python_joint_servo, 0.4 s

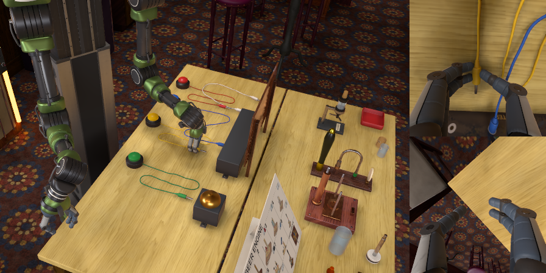R joints 14 9 99 -39 -94 -112, 502 -399 122, 0 0 -100, 0 100 0, 40, tips 0 -29 145, 12 28 147, -12 28 147. L joints 1 -10 101 -37 -109 -69, 365 285 15, 0 0 -100, -48 88 0, 9, tips 0 11 142, 12 -15 145, -12 -14 145. Torso joints 681. Base. Camera 1408 -619 1277, -56 51 -65, 63 77 7
right.servo_j([0.250, 0.156, 1.723, -0.674, -1.649, -1.952])
right.gripper.move(0.040)
right.move_thumb(0.000, -0.029, 0.145)
right.move_index(0.012, 0.028, 0.147)
right.move_middle(-0.012, 0.028, 0.147)
left.servo_j([0.012, -0.168, 1.767, -0.637, -1.901, -1.197])
left.gripper.move(0.009)
left.move_thumb(0.000, 0.011, 0.142)
left.move_index(0.012, -0.015, 0.145)
left.move_middle(-0.012, -0.014, 0.145)
torso.move(0.681)
base.move(0.000, 0.000, 0.000)

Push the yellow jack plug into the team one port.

right.move_index(0.012, 0.028, 0.146)
right.move_middle(-0.012, 0.028, 0.146)
left.servo_j([0.063, -0.185, 1.888, -0.672, -1.952, -1.307])
left.gripper.move(0.000)
left.move_thumb(0.000, -0.014, 0.127)
left.move_index(0.012, 0.008, 0.135)
left.move_middle(-0.012, 0.008, 0.134)
